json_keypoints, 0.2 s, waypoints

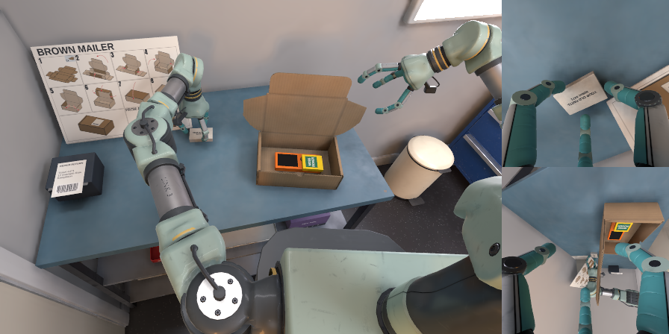R 631 -167 1040, 16 63 -76, -85 48 22, 100, tips 0 -58 147, 50 29 147, -50 29 147. L 642 360 833, 0 0 -100, -10 99 0, 68, tips 0 41 147, 37 -21 147, -37 -21 147. Base. Camera -24 192 1544, 59 -2 -81, 2 -100 4
{"right": {"points": [611.3, -243.3, 1131.3, 681.6, -196.3, 1027.2, 579.9, -138.7, 1053.5], "thumb": [0.0, -57.7, 146.6], "index": [50.1, 29.0, 146.7], "middle": [-50.5, 29.0, 146.6]}, "left": {"points": [642.1, 360.7, 953.1, 637.4, 404.2, 833.0, 646.6, 316.5, 833.2], "thumb": [0.0, 41.0, 147.0], "index": [36.8, -21.4, 146.9], "middle": [-36.9, -21.4, 147.0]}, "base": [0.0, 0.0, 0.000]}

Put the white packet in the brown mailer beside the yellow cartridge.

{"right": {"points": [611.3, -243.2, 1131.3, 681.9, -196.4, 1027.1, 579.6, -138.4, 1053.6], "thumb": [0.0, -58.3, 147.1], "index": [50.4, 29.2, 146.7], "middle": [-50.8, 28.8, 146.3]}, "left": {"points": [643.4, 360.2, 935.3, 639.9, 392.8, 815.2, 646.8, 326.9, 815.4], "thumb": [0.0, 30.4, 147.0], "index": [26.3, -15.4, 146.9], "middle": [-25.9, -15.4, 147.0]}}
